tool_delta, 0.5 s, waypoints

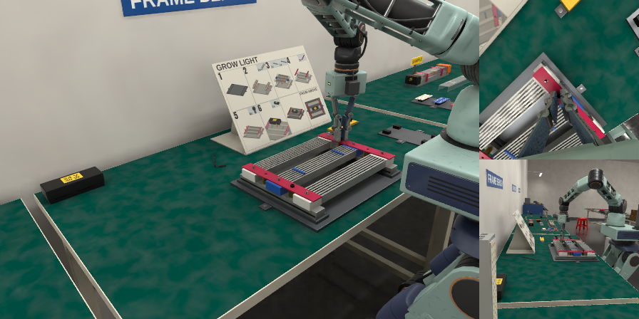R 275 424 1037, -2 100 -1, 97 2 23, 8. Base. Camera 1302, -2 43 90, 100 5 0

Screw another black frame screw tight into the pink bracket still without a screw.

R502501502499500548492 B499500500
